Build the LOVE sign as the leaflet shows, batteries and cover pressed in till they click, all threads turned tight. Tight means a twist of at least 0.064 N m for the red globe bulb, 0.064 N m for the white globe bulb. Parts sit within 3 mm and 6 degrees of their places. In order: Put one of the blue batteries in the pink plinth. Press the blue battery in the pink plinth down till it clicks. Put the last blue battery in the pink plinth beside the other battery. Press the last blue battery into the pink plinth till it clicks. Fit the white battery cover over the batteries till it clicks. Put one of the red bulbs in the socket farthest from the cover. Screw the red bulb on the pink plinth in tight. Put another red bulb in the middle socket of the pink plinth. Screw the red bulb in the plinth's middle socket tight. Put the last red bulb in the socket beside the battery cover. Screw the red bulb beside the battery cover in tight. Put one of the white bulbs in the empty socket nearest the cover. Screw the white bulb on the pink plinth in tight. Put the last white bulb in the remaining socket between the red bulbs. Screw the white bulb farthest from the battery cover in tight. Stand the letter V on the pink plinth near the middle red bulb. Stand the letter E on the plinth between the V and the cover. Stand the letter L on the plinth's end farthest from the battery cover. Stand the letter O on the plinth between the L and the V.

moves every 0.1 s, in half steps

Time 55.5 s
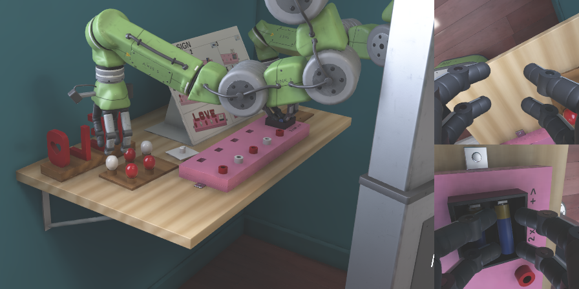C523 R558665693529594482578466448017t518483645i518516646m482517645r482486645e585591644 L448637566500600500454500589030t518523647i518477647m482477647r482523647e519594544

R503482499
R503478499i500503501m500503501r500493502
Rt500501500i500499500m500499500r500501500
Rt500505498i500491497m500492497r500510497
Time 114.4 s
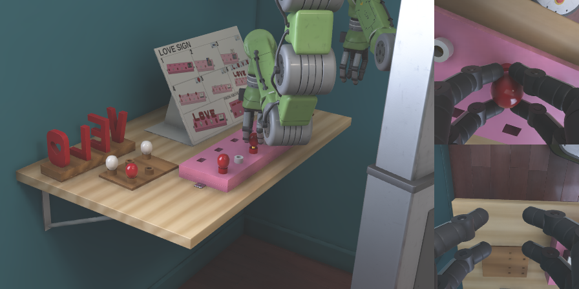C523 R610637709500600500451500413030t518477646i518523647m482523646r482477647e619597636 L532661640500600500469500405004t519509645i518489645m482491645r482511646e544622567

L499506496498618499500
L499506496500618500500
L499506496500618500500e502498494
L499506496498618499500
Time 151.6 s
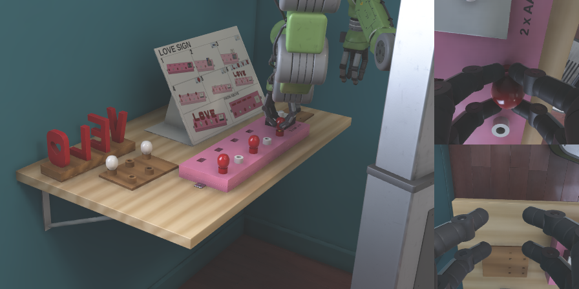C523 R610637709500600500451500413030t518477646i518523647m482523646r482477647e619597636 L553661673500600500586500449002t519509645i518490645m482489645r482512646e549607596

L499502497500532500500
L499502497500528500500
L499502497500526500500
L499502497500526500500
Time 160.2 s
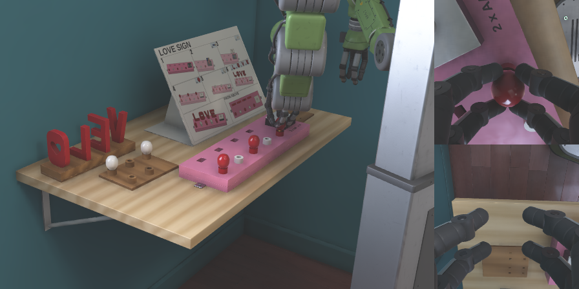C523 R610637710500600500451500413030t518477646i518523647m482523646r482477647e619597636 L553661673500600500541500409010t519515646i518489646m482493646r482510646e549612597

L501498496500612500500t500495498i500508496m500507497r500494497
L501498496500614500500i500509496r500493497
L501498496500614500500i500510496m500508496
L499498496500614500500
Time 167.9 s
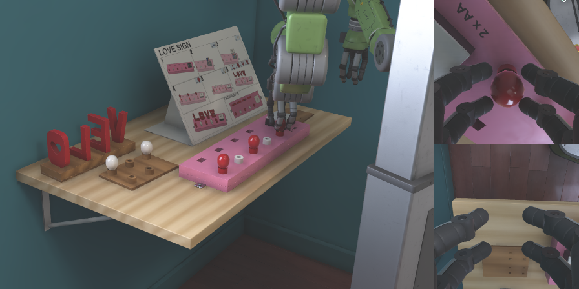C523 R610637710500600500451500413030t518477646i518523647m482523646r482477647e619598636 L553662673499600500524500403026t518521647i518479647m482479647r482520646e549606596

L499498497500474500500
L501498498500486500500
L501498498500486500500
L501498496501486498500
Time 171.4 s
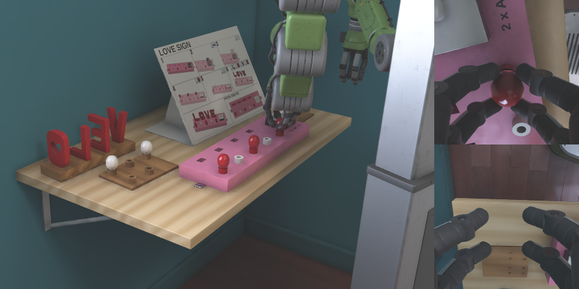C523 R610637710500600500451500413030t518477646i518523647m482523646r482477647e619598636 L553662672500600500566500425014t518515646i518486647m482490647r482511647e549613596

Lt500497499i500506498m500505497r500496498
Lt500495498i500509497m500507496r500495497
hold
L499498496500530500500m500505498
L499498496500576500500m500505498
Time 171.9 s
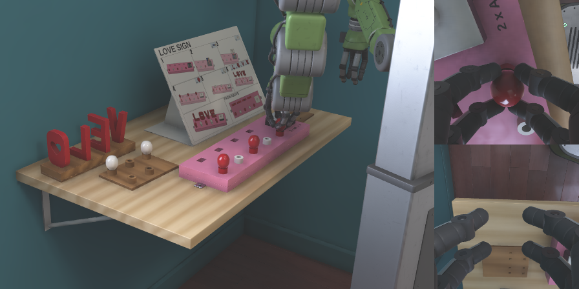C523 R610637710500600500451500413030t518477646i518523647m482523646r482477647e619598636 L553662672500600500553500415011t519514646i518487646m482492646r482509646e549613596

L501498496500604500500i500508497r500496498
L501498496501614498500t500496499i500509497m500506498r500495498
L499498496499614497500t500495498i500510496m500507497r500494497
L499498496500614500500m500509496r500493497
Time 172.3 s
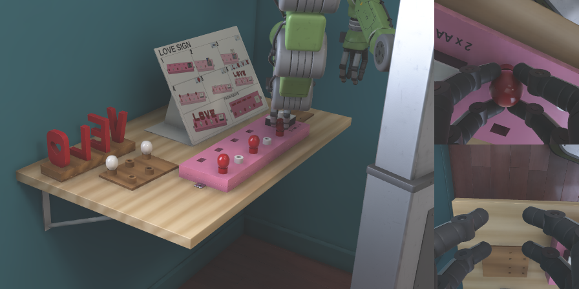C523 R610637710500600500451500413030t518477646i518523647m482523646r482477647e619598636 L553662672500600499473499404010t519513645i518487646m482492646r482508645e549612596

L500498494500614500500
L500498494500616500500
L500498494500616500500
L500498494500616500500
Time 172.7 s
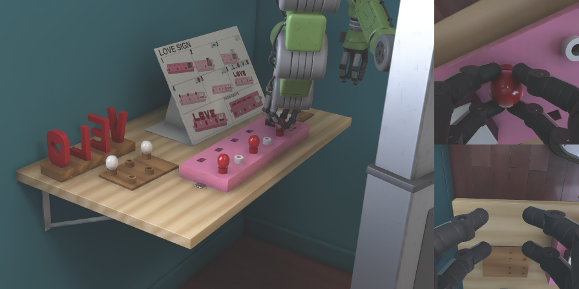C523 R610637710500600500451500413030t518477646i518523647m482523646r482477647e619598636 L553662673500600500409500458009t519512645i518487646m482492646r482508645e549611596

L500498494498614499500
L500498494498614499500
L498498493500614500500
L498498493500616500500
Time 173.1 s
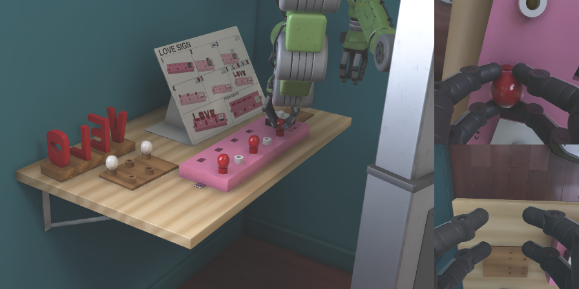C523 R610637710500600500451500413030t518477646i518523647m482523646r482477647e619598636 L554662673500600499408500540008t519512645i518488646m482492646r482508645e549610596

L498498493500616500500
L496498492501614498500
L496498494501614498500
L496498494500614500500
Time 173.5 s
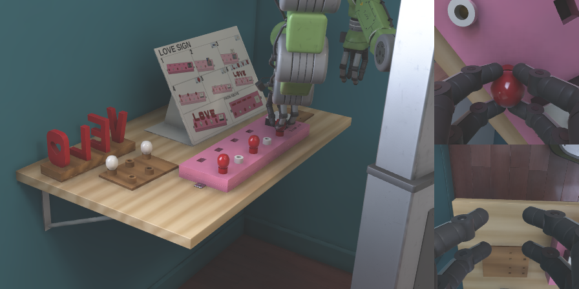C523 R610637710500600500451500413030t518477646i518523647m482523646r482477647e619598636 L554662672501600499470501595008t519512645i518489646m482493646r482509646e549609596

L495498496500614500500
L495498496500616500500
L495498496502616501500
L497498497502614501500
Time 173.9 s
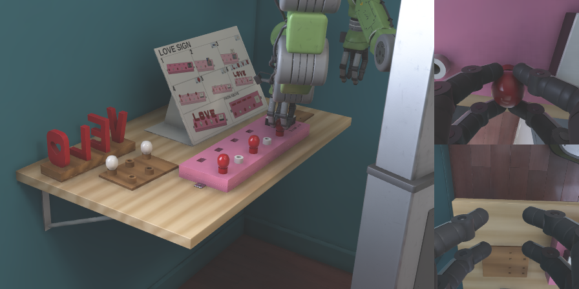C523 R610637709500600500451500413030t518477646i518523647m482523646r482477647e619598636 L554662672500600500552500585008t519513645i518489646m482493645r482509646e549607595

L497498497500614500500
L496498499500614500500
L498498499501614498500
L499498497501614498500
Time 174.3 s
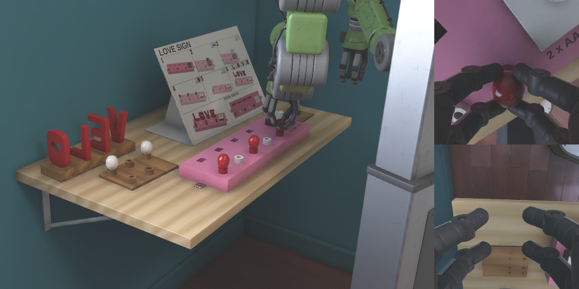C523 R610637709500600500451500413030t518477646i518523647m482523646r482477647e619598636 L553663672500600499599500517008t519513645i518489646m482493645r482509646e549605595

L499498497500614500500
L499498497500614500500
L499498496500590500500
L501498496500556500500
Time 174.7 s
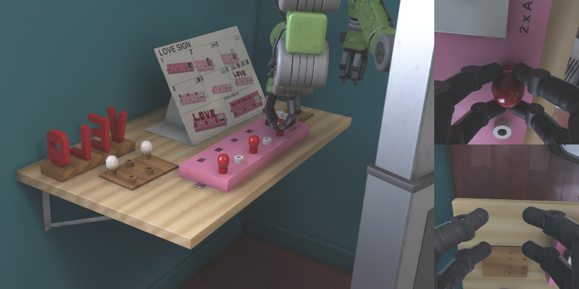C523 R610637710500600500451500413030t518477646i518523647m482523646r482477647e619598636 L553663672500600499587500451008t520512645i518489646m482494645r482509646e549603595

L501498496500536500500
L501498496501530498500
L499498496500528500500
L501498498500528500500
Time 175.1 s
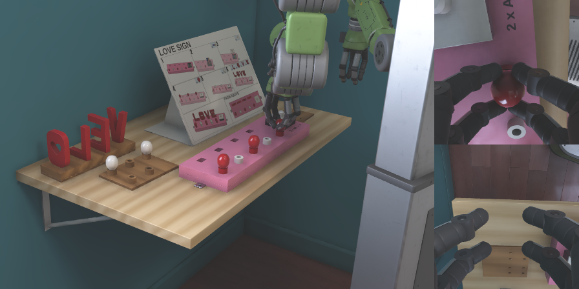C523 R610637710500600500451500413030t518477646i518523647m482523646r482477647e619598636 L553663672500600499571500429007t520511645i518488646m482494645r482509646e549602595

L501498498500528500500
L501498496500528500500
L502498494502520501500
Le501448509
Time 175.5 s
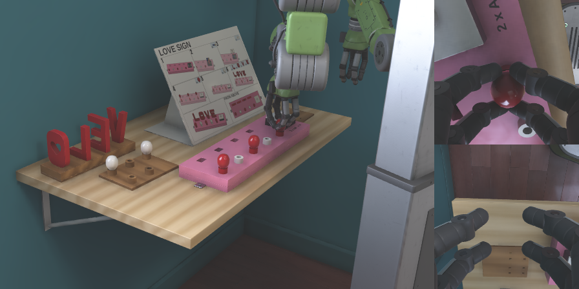C523 R610637710500600500451500413030t518477646i518523647m482523646r482477647e619598636 L553663672500600500558500419006t520509644i518488646m482496645r482509646e549586596

Le501472509
Re499502502 Le501480509
hold
hold
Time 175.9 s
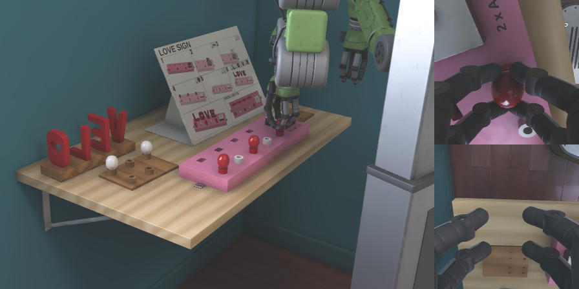C523 R610637710500600500451500413030t518477646i518523647m482523646r482477647e619598636 L553663672500600500558500419006t520509644i518488646m482496645r482509646e549582597

L502498494500502500500m500504498
Lt499501500i500508497m500502498r500495497
Lt499505502i500501499m500494501r500502500
Lt499510502i500494500m500486502r500510501
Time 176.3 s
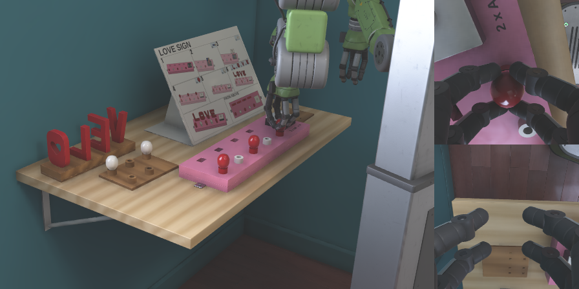C523 R610637710500600500451500413030t518477646i518523647m482523646r482477647e619598636 L553663672500600500558500419009t521511645i518486646m482494644r482510645e549582597

Lt499511502i500493500m500484502r500511501
Lt498508501i500493500m500485502r500511501
Lt499503501m500490501r500505501
Li500498500m500497500
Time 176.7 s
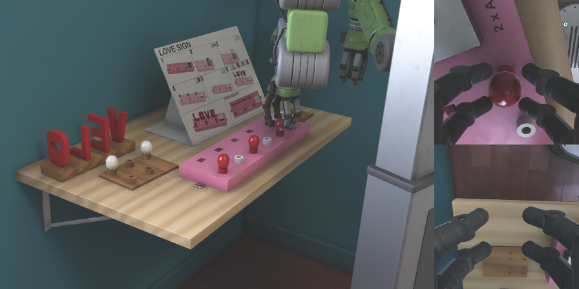C523 R610637709500600500451500413030t518477646i518523647m482523646r482477647e619598636 L554663672500600500558500418026t519521646i518479646m482479647r482520646e549582597

Lm500501500
L497498497498480499500e499512502
L499498497498448499500
L499498497500426500500
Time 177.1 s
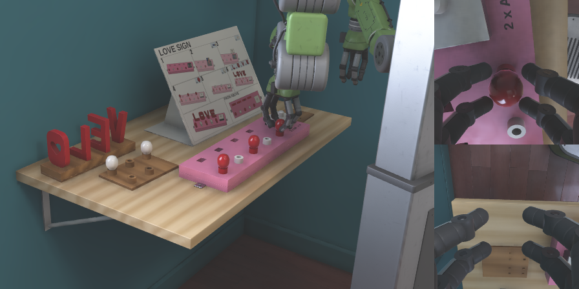C523 R610637709500600500451500413030t518477646i518523647m482523646r482477647e619598636 L553663672500600499576499435026t519521647i518479646m482479647r482521647e549584597

L501496498502420501500
L501500496500420500500
L501500498500422500500
L498498499499442502500
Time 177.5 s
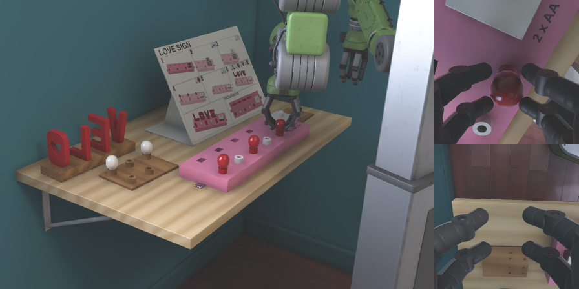C523 R610637709500600500451500413030t518477646i518523647m482523646r482477647e619598636 L553663672500600499599500488026t519521647i518479646m482479647r482521647e549587596

L499498497500472500500
hold
hold
Lt500499500r500498500
Lt500494500i500504501m500505500r500494500
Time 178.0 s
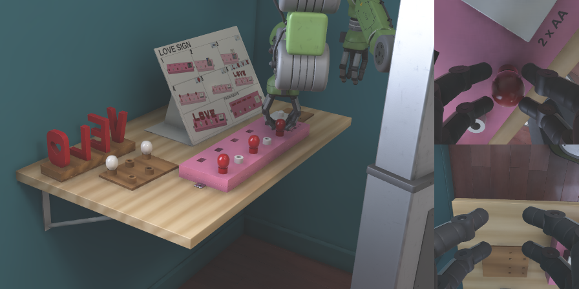C523 R610637709500600500451500413030t518477646i518523647m482523646r482477647e619598636 L553663672501600499600499494025t519520647i518479646m482480647r482520647e549588596

hold
Lt500494500i500505500m500505500r500494500
Lt500494500i500506500m500505500r500494500
Lt500499500i500506500m500505500r500494500
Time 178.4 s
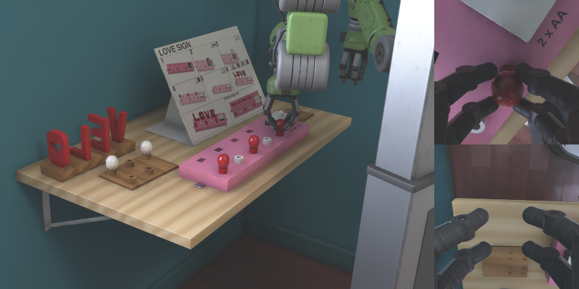C523 R610637710500600500451500413030t518477646i518523647m482523646r482477647e619598636 L553663672501600499600499494015t519514647i518484647m482485647r482514647e549588596

Li500506500m500505500r500494500
Li500501499m500505500r500493499
Lm500505500r500492499
Lm500505500
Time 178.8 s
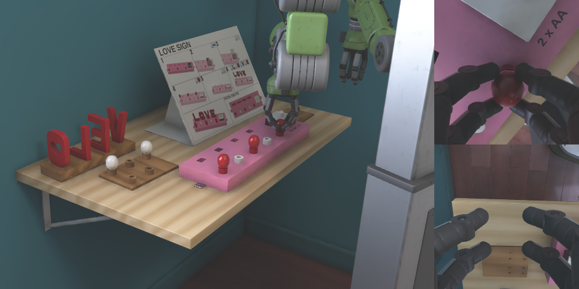C523 R610637709500600500451500413030t518477646i518523647m482523646r482477647e619598636 L553663672501600499600499494013t519515647i518485647m482490647r482509648e549588596

Lt500497499i500503499m500502499r500496498
Lt500494498i500509498m500506497r500492496
Lt499491497i500513496m500510495r500488494
L499498497502524501500e500508500
L499498497502562501500t499495498i500508497m500505498r500492496
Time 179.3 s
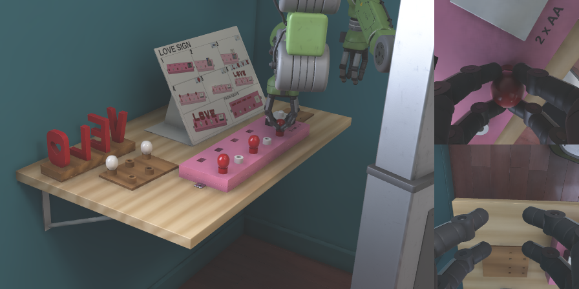C523 R610637710500600500451500413030t518477646i518523647m482523646r482477647e619598636 L553663672500600500599500487009t519512647i518488647m482493646r482508647e549588596

L499498497500562500500m500505498r500491496
L499498497500532500500t499495498i500509496m500506497r500489495
Lt498496498i500510496m500506497r500487495
Lt498496498i500511496m500506497
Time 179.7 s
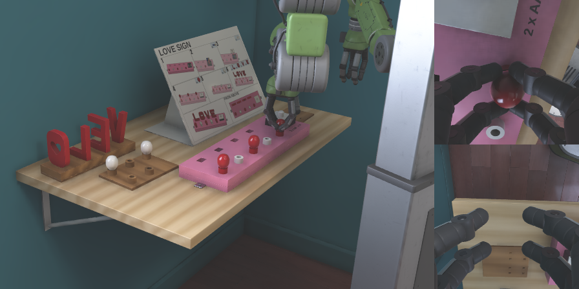C523 R610637710500600500451500413030t518477646i518523647m482523646r482477647e619598636 L553663672500600500592500460005t520509645i518488646m482496645r482508647e549588596

Le501520503
Re499498502 L499496497500512500500e500518500
L499496497500528500500
L499496497500528500500
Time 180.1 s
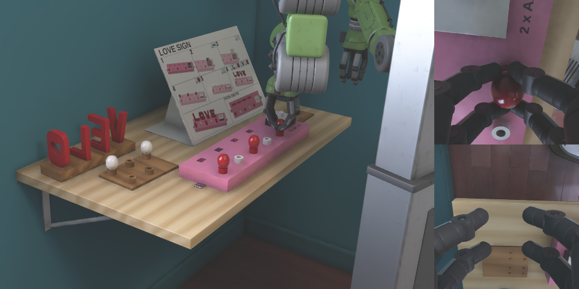C523 R610637710500600500451500413030t518477646i518523647m482523646r482477647e619598636 L553663672500600499587500450004t521508645i518488646m482498645r482509647e549590596

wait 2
Lt498498499
Lt498500500i500509497m500501499r500489495
Lt498505501i500502499m500493501r500498498
Lt497511502i500495500m500485502r500508499
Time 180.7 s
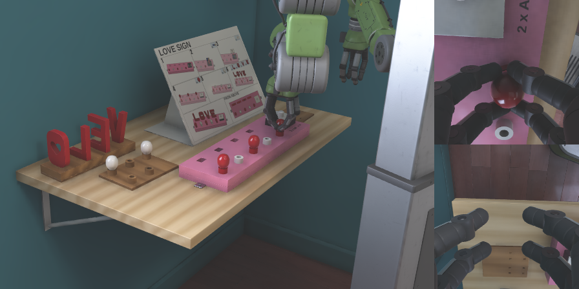C523 R610637710500600500451500413030t518477646i518523647m482523646r482477647e619598636 L553663672500600499585500448005t521508645i518487647m482497644r482510647e549590596

L501496496t497512502i500493500m500483502r500510499
Lt497511502i500492500m500482503r500510500
Lt499505500i500495500m500489501
Lt500501500i500498500m500497500
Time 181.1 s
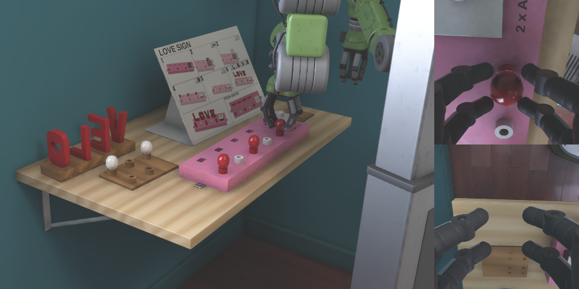C523 R610637709500600500451500413030t518477646i518523647m482523646r482477647e619598636 L553662672500600499585500447025t518521647i518480647m482479647r482519647e549590596

L499500497r500501500
Li500501500m500502500
hold
hold
L501476498t500501500i500499500m500499500r500501500
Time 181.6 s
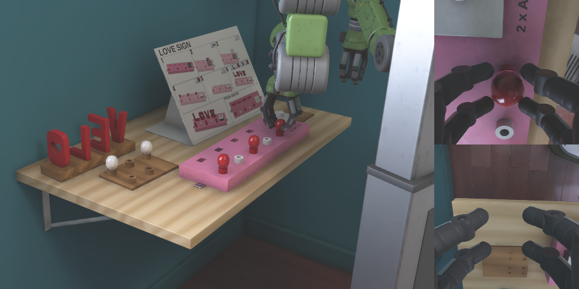C523 R610637709500600500451500413030t518477646i518523647m482523646r482477647e619598636 L553663672500600499585500447023t519520647i518480647m482480647r482520647e549590596

L497452497500496500500
L482432492500480500500
L464428483500456500500
L439446475500428500500
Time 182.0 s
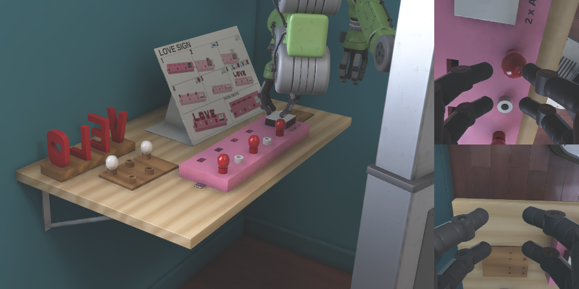C523 R610637710500600500451500413030t518477646i518523647m482523646r482477647e619598636 L549650671500600500592500461025t519521647i518479647m482479647r482521647e547586594

L420472468497406501500
L410490467497396501500
L409498469499392502500
L412504467499394502500
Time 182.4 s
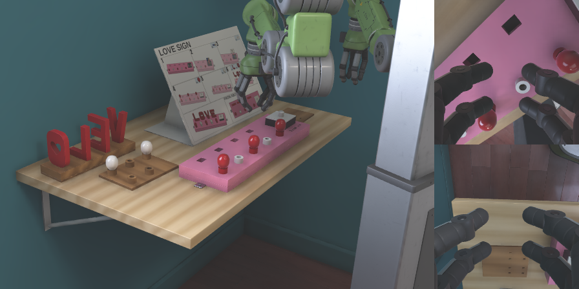C523 R610637709500600500451500413030t518477646i518523647m482523646r482477647e619598636 L531646665500600499594500534025t519521647i518479647m482479647r482521647e541588589

L411506465499394502500
L411508465499394502500
L412510465499394502500
L412510467499394502500
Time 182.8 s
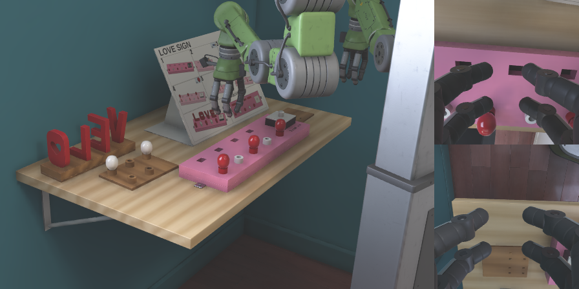C523 R610637709500600500451500413030t518477646i518523647m482523646r482477647e619598636 L512648658500600499541500591025t519521647i518479647m482479647r482521647e535593585

L410512467499394502500
L412512467499396502500e468508495
L412512467499396502500
L412514465499394502500
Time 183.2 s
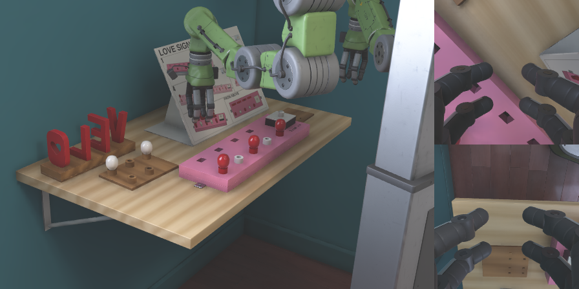C523 R610637709500600500451500413030t518477646i518523647m482523646r482477647e619598636 L492651652501600499463501593025t519521647i518479647m482479647r482521647e528595584

L412514465501394503500
L412514467501394503500
L412516467499396502500
L418516469499400502500
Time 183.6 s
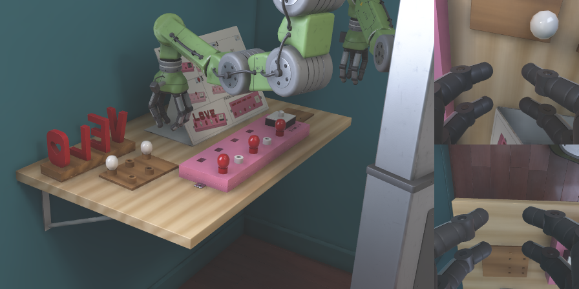C523 R610637709500600500451500413030t518477646i518523647m482523646r482477647e619598636 L473655645501600500408501539025t519521647i518479647m482479647r482521647e519598584

L423518471499408502500
L441518475499428502500
L460516482499448502500
L480508491499474502500
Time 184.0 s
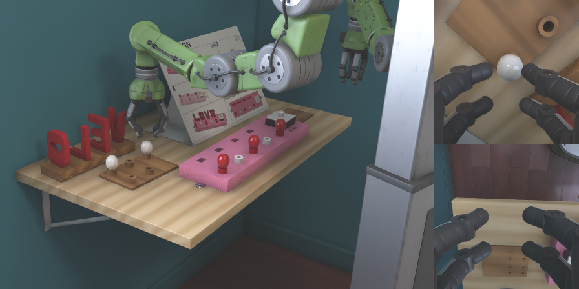C523 R610637709500600500451500413030t518477646i518523647m482523646r482477647e619598636 L459659640501600499401501484025t519521647i518479647m482479647r482521647e512600585

L495500496501492503500
hold
hold
hold
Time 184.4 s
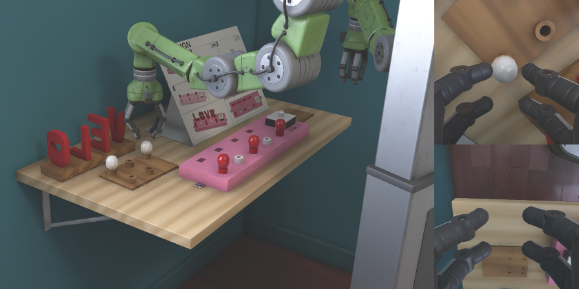C523 R610637709500600500451500413030t518477646i518523647m482523646r482477647e619598636 L458659640500600500402500481025t519521647i518479647m482479647r482521647e512600585

hold
hold
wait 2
L506510496500498500500t500497499i500503499m500503499r500496499
L508524490501496498500t500494498i500508497m500508497r500491497
